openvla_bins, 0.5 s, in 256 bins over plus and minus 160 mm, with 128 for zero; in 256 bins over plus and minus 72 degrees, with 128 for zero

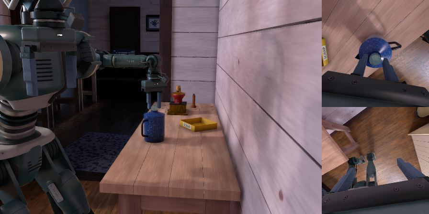R -230 -45 664, -1 98 21, -37 19 -91, 110. L -31 -5 1444, 0 98 21, -90 9 -43, 39. Base. Camera 460, 1 -98 -21

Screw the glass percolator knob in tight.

128 128 128 128 128 128 255 128 128 128 128 127 128 1 128 128 128
